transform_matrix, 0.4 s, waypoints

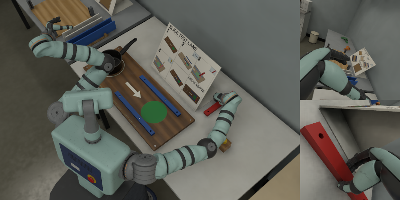R 701 -292 836, 28 -10 -96, 32 95 0, 28, tips 13 19 104, 20 59 106, 6 60 105. L 388 378 1354, 93 -17 -31, -16 -98 8, 81, tips 13 10 103, 18 -89 104, 3 -89 105. Base. Camera -210 -586 2259, 42 37 -83, 57 -82 -8
right matrix: -0.906 0.322 0.275 0.701 0.308 0.947 -0.095 -0.292 -0.291 -0.001 -0.957 0.836; gripper: 0.028; thumb: 0.013 0.019 0.104; index: 0.020 0.059 0.106; middle: 0.006 0.060 0.105
left matrix: 0.320 -0.156 0.935 0.388 0.029 -0.984 -0.174 0.378 0.947 0.083 -0.310 1.354; gripper: 0.081; thumb: 0.013 0.010 0.103; index: 0.018 -0.089 0.104; middle: 0.003 -0.089 0.105
base: 0.000 0.000 0.000

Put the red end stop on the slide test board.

right matrix: -0.905 0.326 0.274 0.701 0.312 0.945 -0.094 -0.292 -0.290 0.001 -0.957 0.840; gripper: 0.011; thumb: 0.014 0.028 0.102; index: 0.019 0.054 0.105; middle: 0.006 0.055 0.104
left matrix: 0.319 -0.158 0.935 0.388 0.030 -0.984 -0.176 0.379 0.947 0.084 -0.309 1.354
